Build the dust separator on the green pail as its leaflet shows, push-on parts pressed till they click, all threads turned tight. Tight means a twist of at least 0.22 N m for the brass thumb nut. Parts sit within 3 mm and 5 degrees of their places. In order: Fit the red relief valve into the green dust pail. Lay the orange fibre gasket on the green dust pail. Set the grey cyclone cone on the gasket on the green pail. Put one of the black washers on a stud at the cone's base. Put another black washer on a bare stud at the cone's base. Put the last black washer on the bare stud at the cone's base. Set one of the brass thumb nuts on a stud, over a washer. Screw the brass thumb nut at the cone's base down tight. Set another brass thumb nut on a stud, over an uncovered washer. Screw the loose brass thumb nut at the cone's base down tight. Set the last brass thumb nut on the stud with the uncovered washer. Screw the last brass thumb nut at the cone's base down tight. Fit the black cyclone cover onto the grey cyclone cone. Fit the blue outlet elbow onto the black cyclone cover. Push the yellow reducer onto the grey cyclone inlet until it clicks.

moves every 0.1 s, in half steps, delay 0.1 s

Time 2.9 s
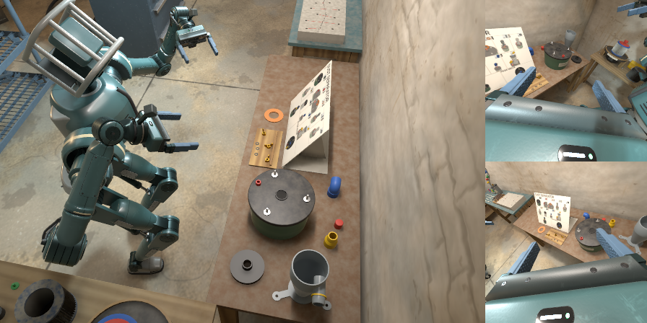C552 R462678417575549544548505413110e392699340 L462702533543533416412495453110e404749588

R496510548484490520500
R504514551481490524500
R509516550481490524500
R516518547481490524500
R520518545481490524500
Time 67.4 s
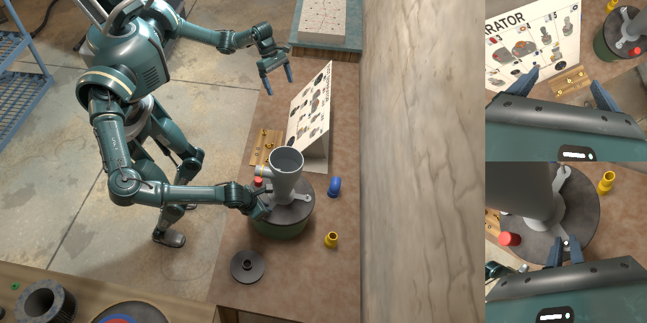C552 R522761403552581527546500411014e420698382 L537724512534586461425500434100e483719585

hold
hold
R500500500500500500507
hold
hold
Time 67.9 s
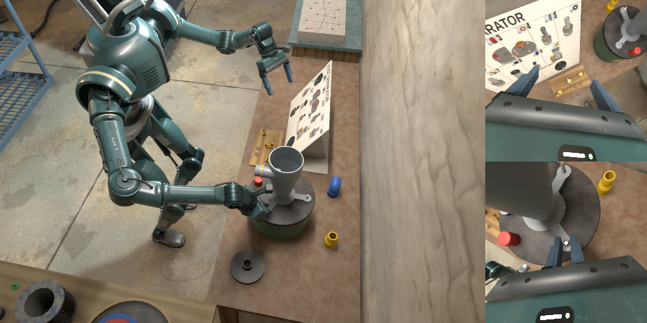C552 R522761403552581528546500411020e420698382 L536724512534586461425500434100e483719585

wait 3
R498494499
R497486498
R488472497
R475464498
R458460501
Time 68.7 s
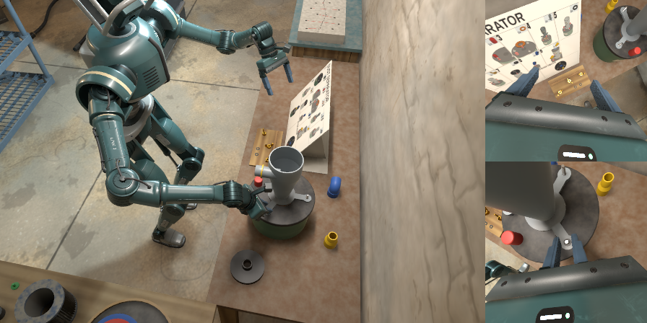C552 R521758402552581527546500411021e419696382 L537724512534586461425499434100e483719585

R445462506
R440470524
R442478543
R453488562500498500500
R466498574500496500500
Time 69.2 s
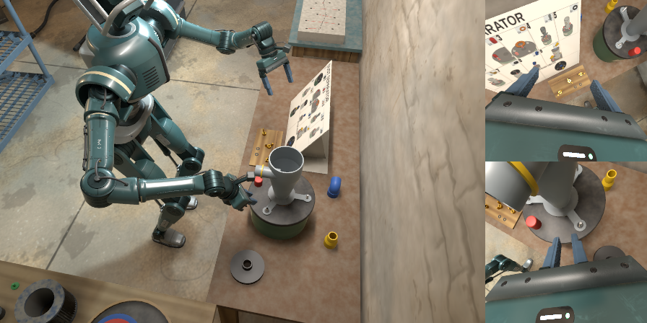C552 R507749407553581527546500411021e405691378 L536724512534586461425499434100e483719585

R478508582502492501500
R487512586502488501500e524504504
R494516588500486500500
R498518588500488500500
R501522588500488500500
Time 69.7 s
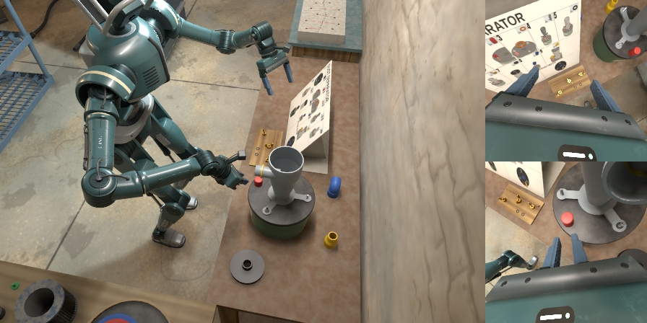C552 R501751429550581531553500415021e408691378 L537724512534586461425500434100e483719585

R505524585500486500500
R507526585500486500500
R509526583500486500500e558522525
R510528582500486500500e559520528
R512528581500488500500
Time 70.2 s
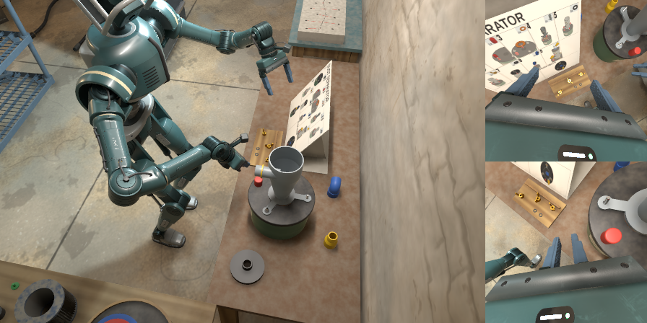C552 R502758452546581537563500422021e422698383 L536724512534586461425500434100e483719585

R514532582500488500500
R515534581500486500500
R515536581500488500500
R516538579500490500500
R517540575500492500500
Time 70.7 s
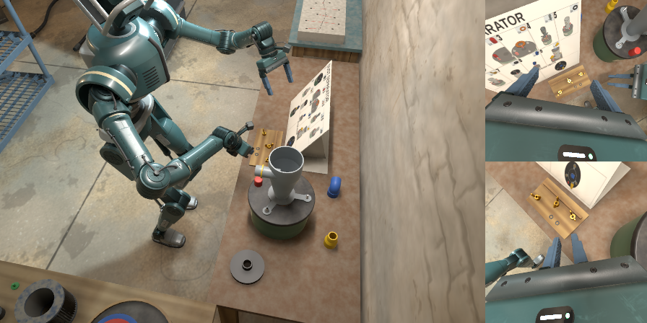C552 R506766475541581542572500431021e438706394 L537724512534586461425500434100e483719585

R519542571500494500500e544528556
R520548570e540530559
R523550566
R520554555
R520550542
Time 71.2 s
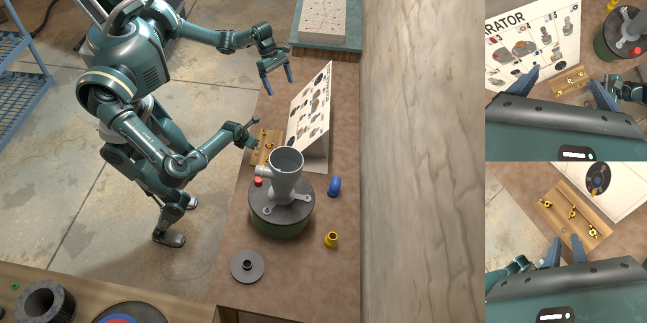C552 R512779494538581544575500434021e449715410 L537724512534586461425500434100e483719585

R512538528
R509524516
R504512505
R502504501
hold
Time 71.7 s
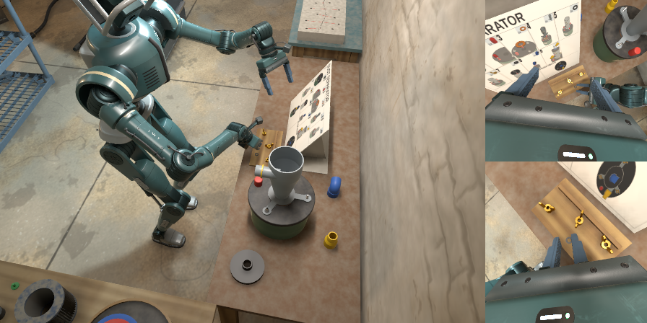C552 R515788501539581544575500434021e452721419 L537724512534586461425500434100e483719585

hold
R502506501
R505516503
R508526506
R508530506
R507528505
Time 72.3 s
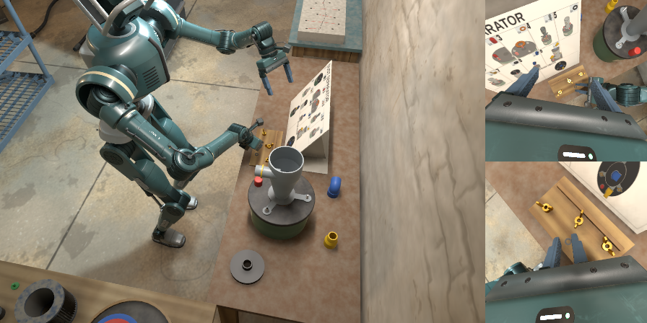C552 R516791502539581544575500434021e452722421 L536724512534586461425500434100e483719585

R503520502
R501512503
R500508500
hold
hold
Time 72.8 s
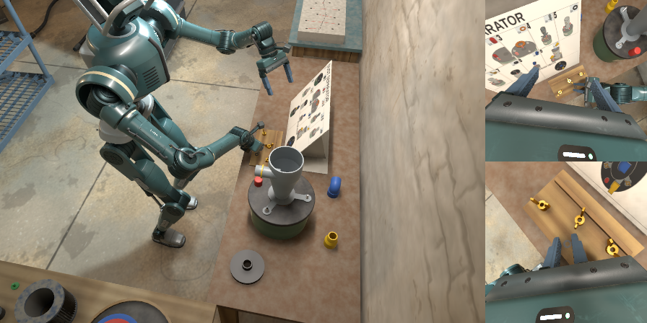C552 R517796503539581544575500434021e452724424 L536724512534586461425500434100e483719585

R500502500500500500491
hold
hold
hold
hold
hold
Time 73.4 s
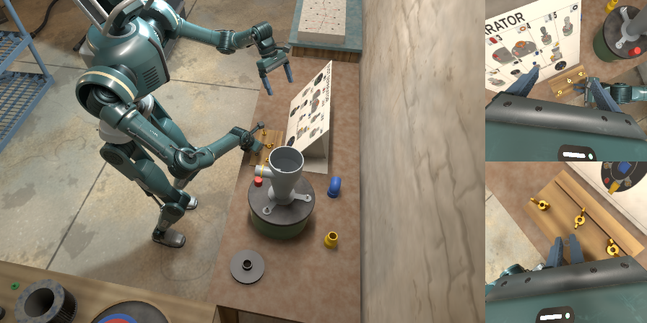C552 R517796503539581544575500434014e452724424 L536724512534586461425500434100e483719585

R500494500
R499486497
R501466496500498500500
R497448493e507470476
R498430489500496500500e507460468
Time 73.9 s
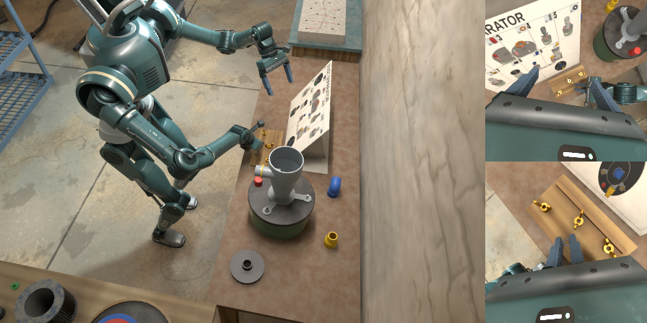C552 R517791502538581544575500434014e452723422 L537724512534586461425499434100e483719585

R495422482500494500500e503456463
R495416479500494500500e502454462
R493414478500494500500e500452461
R493414478500494500500
R494416477500492500500
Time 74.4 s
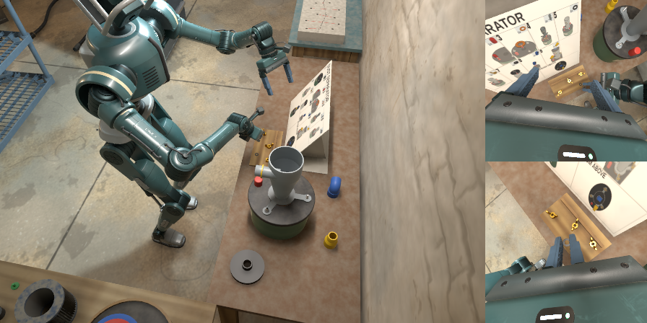C552 R515769497537581546578500438014e453711412 L537724512534586461425499434100e483719585

R494416477500492500500
R494414474500494500500
R492416473502494501500
R493416471502494501500
R493416468499494502500
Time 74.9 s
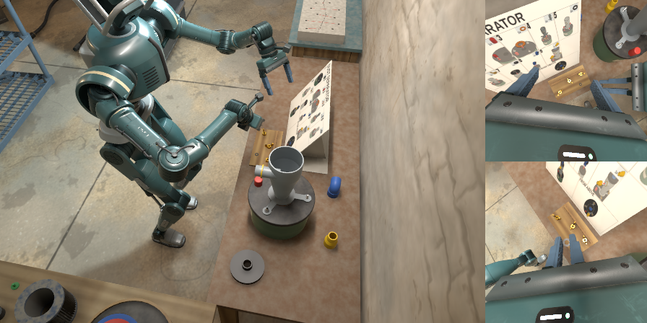C552 R513746490534581549582500443014e450699403 L537724512534586461425499434100e483719585

R493418468499492502500
R491426470500494500500
R493436471500494500500
R496452478
R497470486500498500500e491480489
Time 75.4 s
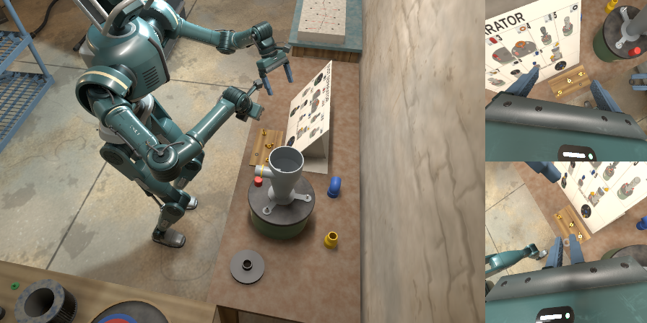C552 R511726481531581550585500448014e446690397 L536724512534586461425499434100e483719585

R497486493
hold
hold
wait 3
B502496504
B506490512
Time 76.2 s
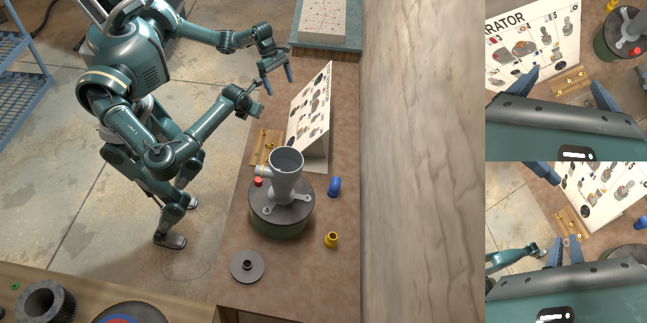C552 R511723480531581550586500448014e445687396 L536724512534586461425500434100e483719585

B510483520
B513477527
B516472533
B518469537
B519467539
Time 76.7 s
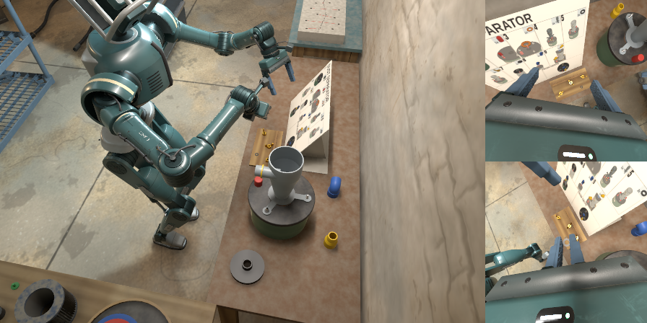C552 R516723479526581552590500455014e458687390 L540724513537586464430500429100e480719581

B520467539
B519469538
B517472534
B514476529
B510482522
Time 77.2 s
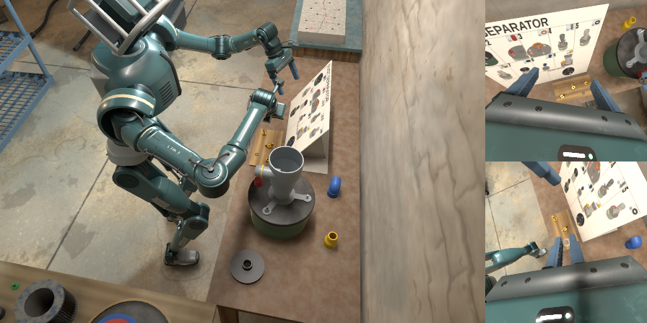C552 R527723478519581556595500469014e482687382 L545724515541586469441499419100e477719574

B506488514
B503495506
R499500502 B501496504
B502492509
B504485516
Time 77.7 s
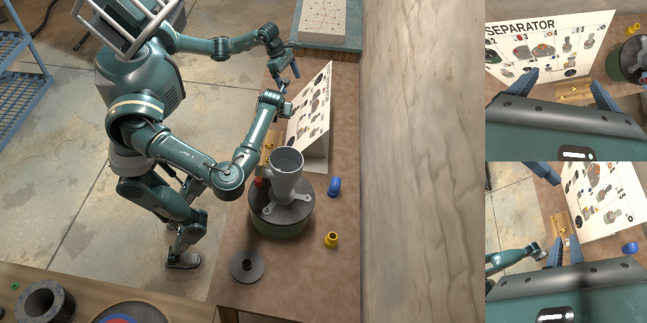C552 R531723479516581557596500473014e491687380 L547724517543586471445499416100e476719572

B506478522
B507473527
B508469532
B509467535
B509466536
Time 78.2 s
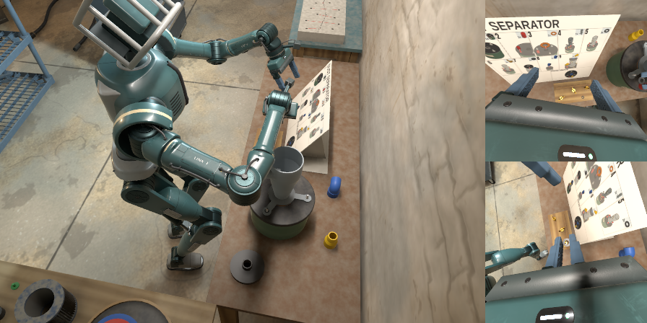C552 R534723478511581558598500482014e503687375 L547724517545586475453499412100e472719565

B509466535
B509468533
B508471530
B506475526
B505481521
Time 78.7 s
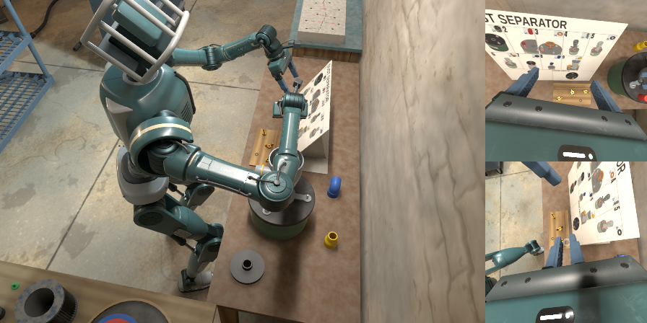C552 R540723476503581559600500495014e522687371 L548724517548586481464500407100e466719556

B503487514
B502493507
hold
hold
R500498500
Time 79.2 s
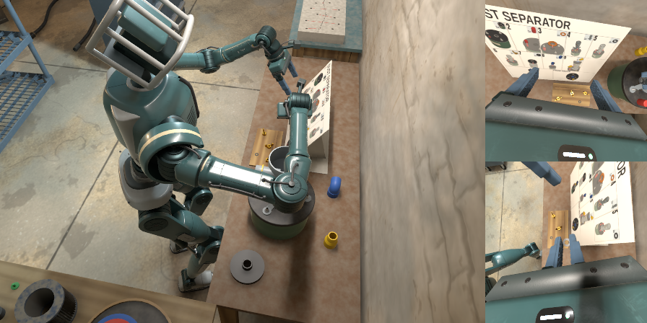C552 R542723476501581559600500499014e529687370 L548724517549586483469500405100e465719552

R503494492
R506488480
R512480465500498500500
R518474449500496500500
R523474434500496500500
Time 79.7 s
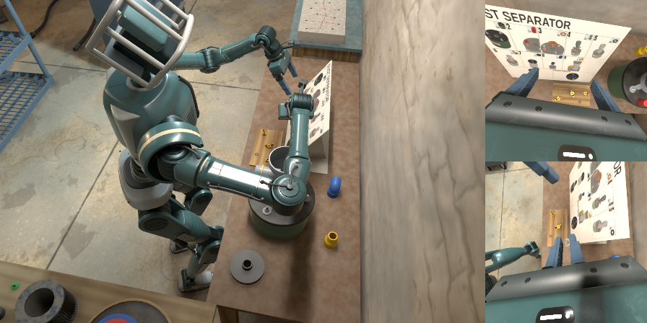C552 R544721472501581559600500500014e528687367 L548724517549586483468499405100e465719552

R525478425500494500500
R527484422499492502500
R528490420499494502500
R529498418500494500500
R528502417500494500500
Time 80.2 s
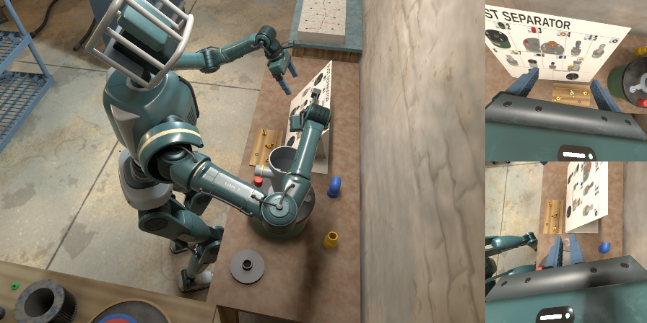C552 R550715452497581559600500505014e521686353 L548724517549586483468499405100e465719552

R526510419500492500500
R525518420500492500500
R522528421500494500500
R520534424500494500500
R516544431499494502500
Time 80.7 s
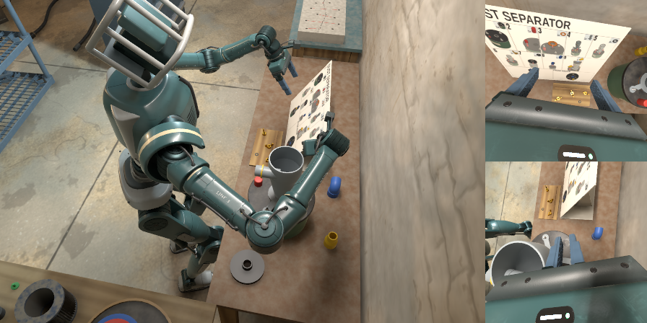C552 R557719430494581559599499511014e512687342 L548724517549586483468499405100e465719552

R511554437499494502500
R507564444500494500500e479506481
R501572452498492499500e483508486
R496578463498494499500e486508488
R492580473500496500500e490514493
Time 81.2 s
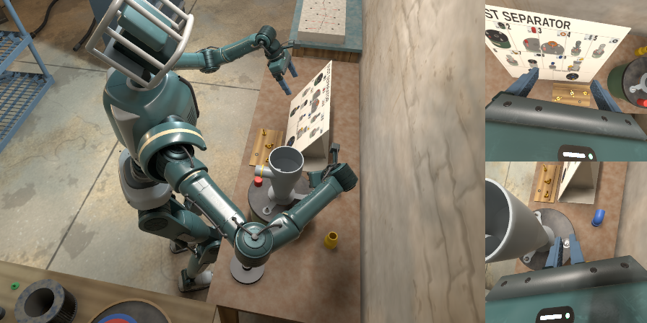C552 R560734414490581558598500518014e506690336 L548724517549586483468499405100e465719552

R491574482500496500500
R489568488
R492550494500498500500
R494530498
R497514501
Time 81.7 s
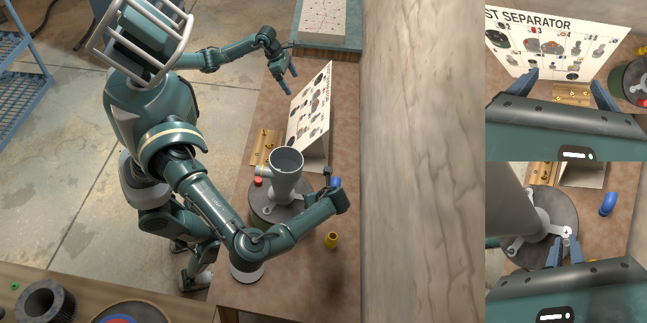C552 R558753409488581558598500521014e504693335 L548724517549586483468500405100e465719552

hold
hold
R499500504
R498498511
R496498519
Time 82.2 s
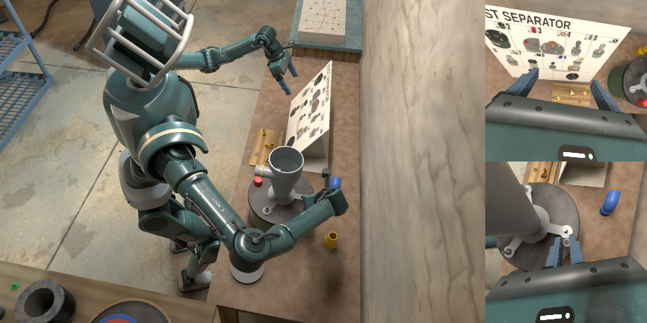C552 R557755410488581558598500521014e504694335 L548724517549586483468500405100e465719552

R495498525
R495500525
R495504521
R498504513
R498504506
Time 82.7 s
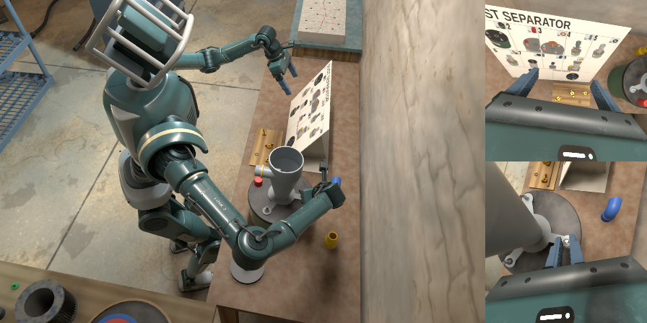C552 R556755415488581558598500521014e506695337 L548724517549586483468500405100e465719552

hold
R498502499
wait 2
R500502500
R500504500
R499506502
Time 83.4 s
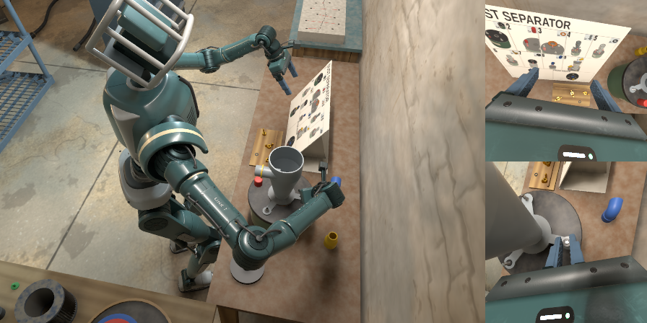C552 R556756416488581558598500521014e506695337 L548724517549586483468500405100e465719552

R499508502
R500510500
R502514501
R502516501
R500518500
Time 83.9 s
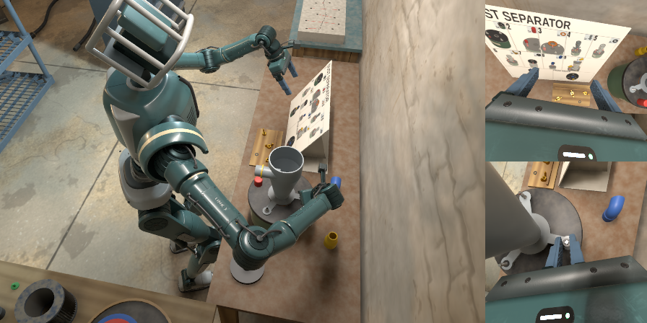C552 R556758416488581558598500521014e506696337 L548724517549586483468500405100e465719552

R500514500
R500510500
hold
hold
R500500500
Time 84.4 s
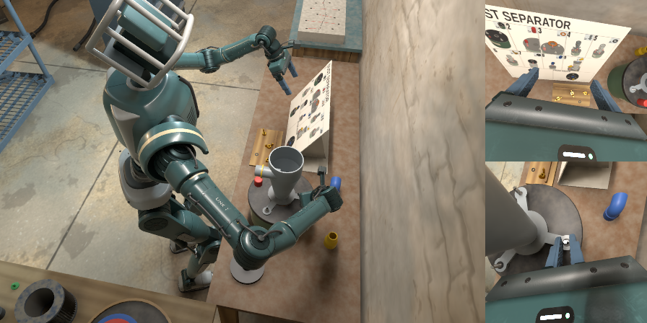C552 R556761416488581558598500521014e507697338 L548724517549586483468500405100e465719552

hold
R500500500500500500507
hold
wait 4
R501492498 L493508495500502500500
R501482496 L485518490500504500495
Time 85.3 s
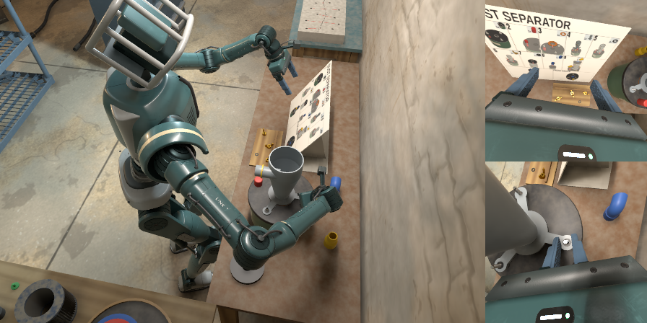C552 R556761416488581558598500521021e507697338 L548724517549586483468500405100e465719552

R505466486 L472536481498508499500
R511454473 L460552473499510497483
R519440457 L454566468499512497500
R523434445 L450574466499514497474
R520438439 L452578465498516499500
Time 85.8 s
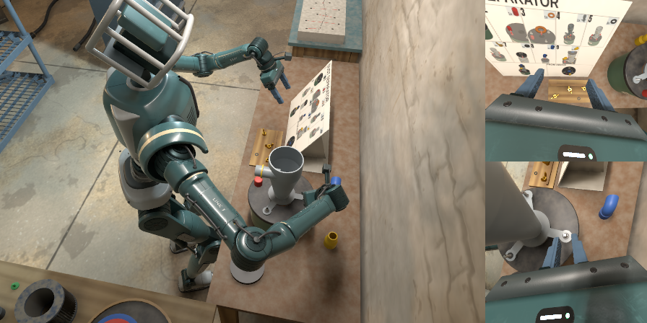C552 R558751410488581558598500521021e505694335 L540735512549585479462500408080e456727553

R517444439 L454580468498516499469
R514460454 L455582470498514496500e437538496
R510476471 L457586468498514496473e437536493
R506490485 L459586472499516497500e441528494
L462586474499516497487
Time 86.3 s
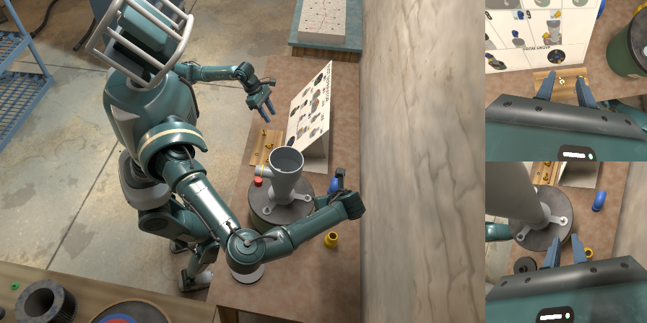C552 R562738397488581558598500521021e501690332 L527757503548583471449499414035e439737553

L462586474498514499500
L464586475498514499500
L467580477498514496500
L472570481499512497500
L480550486498508499500
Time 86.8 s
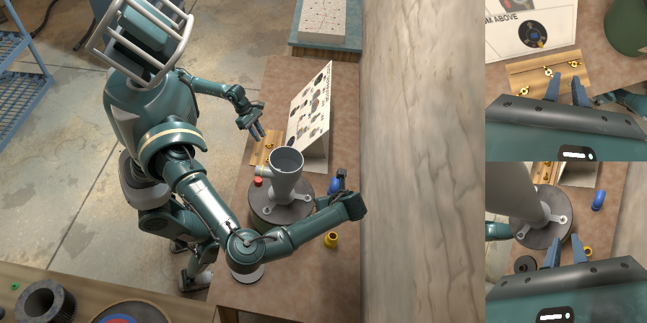C552 R563738396488581558598500521021e501690332 L517780496545581464438500422022e426742551

L487532491
L493516495500502500500
hold
hold
hold
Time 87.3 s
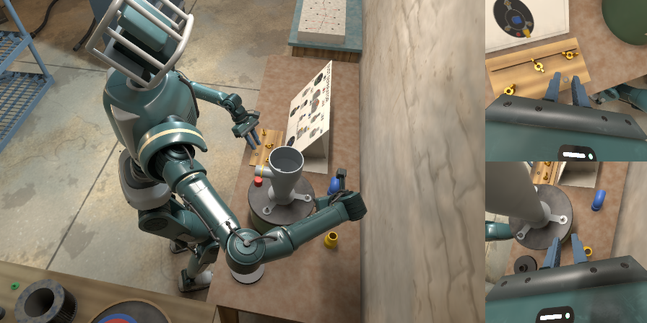C552 R563738396488581558598500521021e501690332 L513788494544581462434500424022e423743550

L501506498
L501516496
L501530491
L503536488
L504534491
L506526495
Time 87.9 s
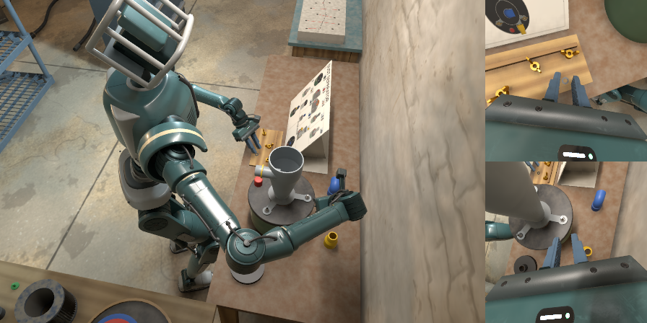C552 R563738396488581558598500521021e501690332 L514794492544581462434500424022e423745548

L504516498
L503508499
L500504500
hold
L500502500500500500490
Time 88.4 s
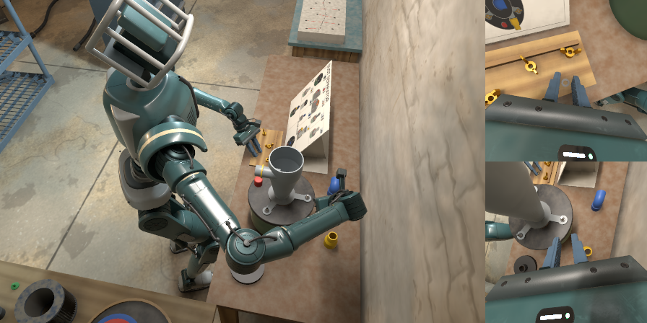C552 R563738396488581558598500521021e501690332 L515798491545581461434500424022e424746546

hold
hold
hold
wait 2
L500494500
L499484497
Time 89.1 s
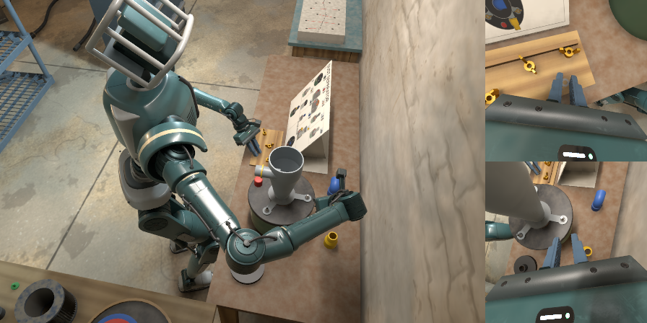C552 R563738396488581558598500521021e501690332 L515798491545581461434500425014e424746546

L502464489
L506448477500502500500
L511434459500504500500
L516428445500506500500
L517426436500506500500
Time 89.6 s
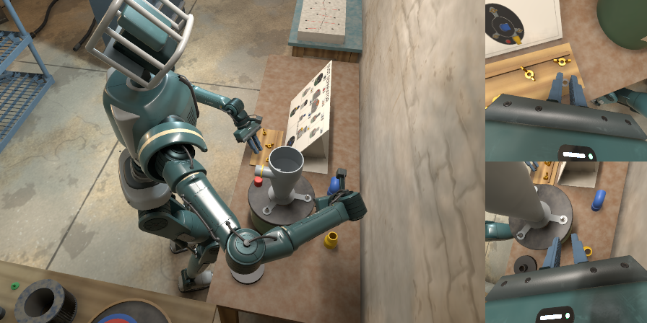C552 R563738396488581558598500521021e501690332 L516787486544581461433500425014e427746546

L517428432500506500500
L518432428500506500500
L519434426500506500500
L520440421500506500500
L521444420500506500500
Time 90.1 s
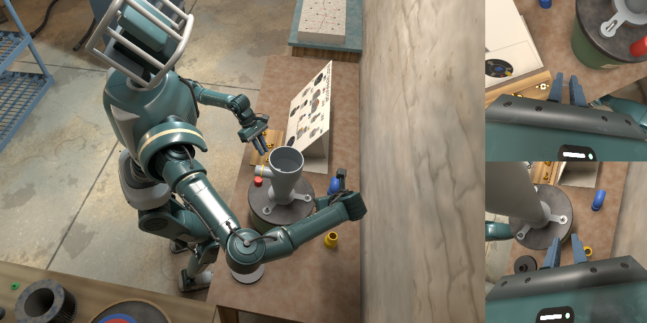C552 R563738396488581558598500521021e501690332 L521768467542581459429500429014e444747536

L520452421500506500500
L520458429498506499500
L514472447
L509484465500502500500e521496469
L504492483
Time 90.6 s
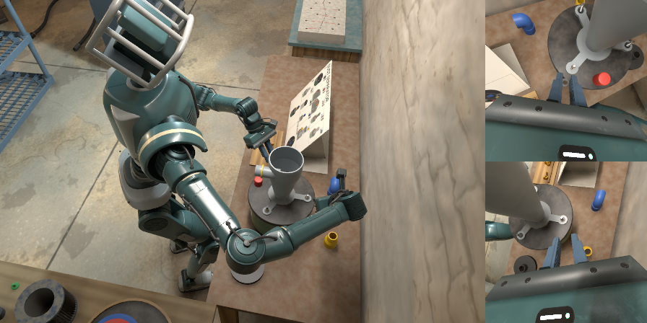C552 R563738396488581558598500521021e501690332 L526756448540581456426500433014e459744523

hold
hold
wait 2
L500502500
hold
hold
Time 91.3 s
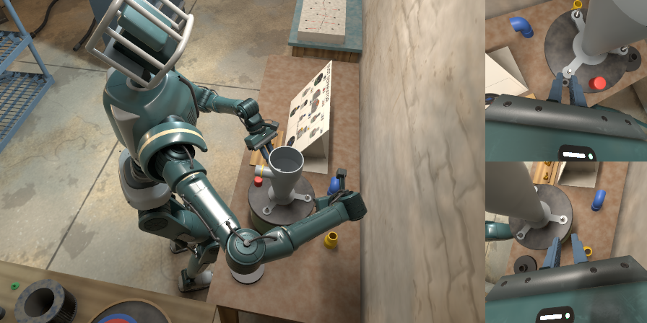C552 R563738396488581558598500521021e501690332 L526755446540581456426500433014e461744521

hold
L502500497
L504502491
L511502481
L514504476
L511506476
L509506480
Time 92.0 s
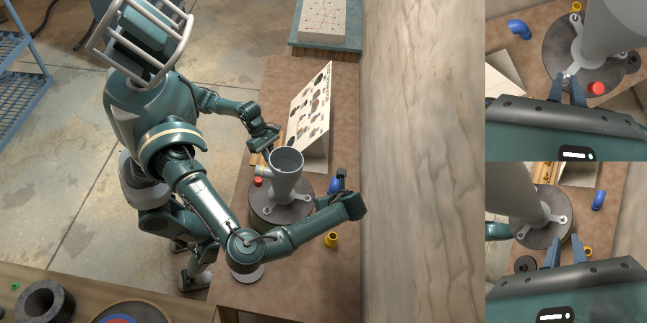C552 R563738396488581558598500521021e501689332 L528756443539581456426500433014e462744518

L506506487
L503504495
hold
L500502500
hold
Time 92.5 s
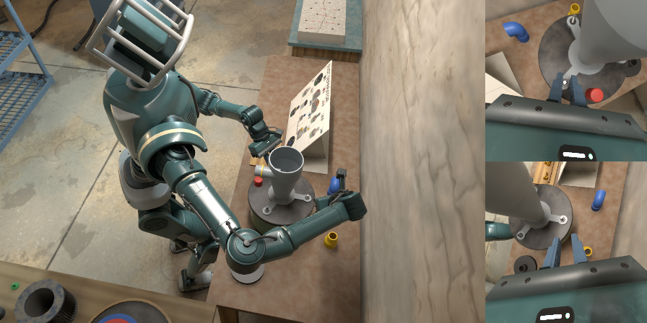C552 R563738396488581558598500521021e501689332 L529757440539581456426500433014e463744516

hold
hold
L502502501
L502506501
L500508500
L500512500
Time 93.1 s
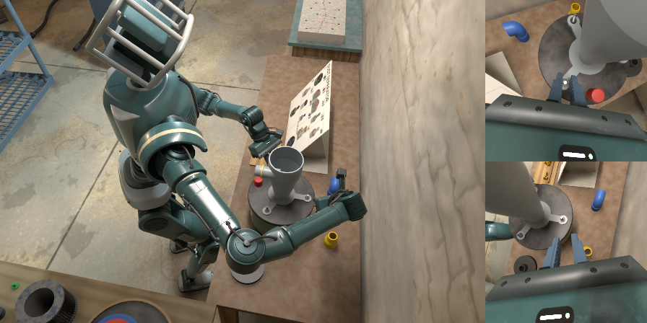C552 R563738396488581558598500521021e501689332 L530758440540581456426500433014e463744516

L500514500
L500516500
L500518500
L500516500
L500510500
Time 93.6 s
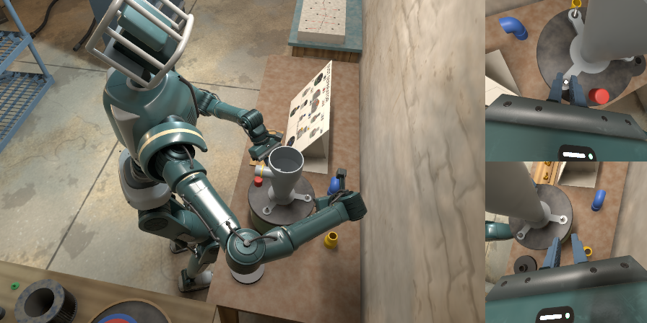C552 R563738396488581558598500521021e501690332 L530762440540581456426500433014e462745516

L500504500
hold
hold
L500500500500500500507
hold
hold
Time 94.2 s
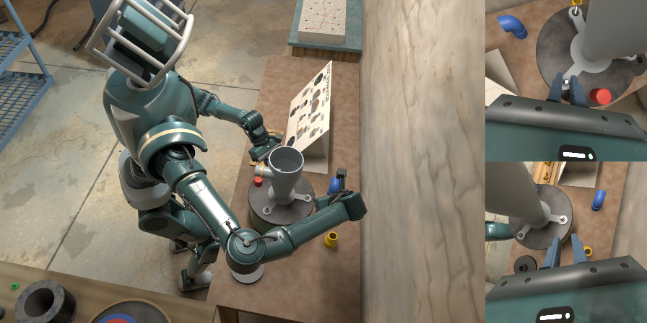C552 R563738396488581558598500521021e501690332 L530763440540581456426500433019e461745516

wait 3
L500492500
L498484503
L495478518500496500500
L491480538501490503500
L488488560501484503500e476508527
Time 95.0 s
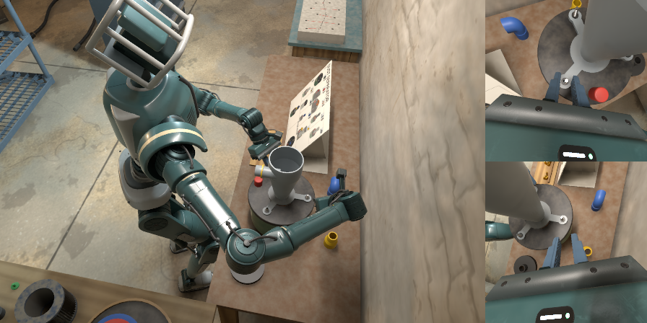C552 R563738396488581558598500521021e501690332 L529760441540581457426500432021e461745517

L486502578502480504500
L484518591502474504500
L485528594502472504497
L486536595502472504500
L487542593502474504500
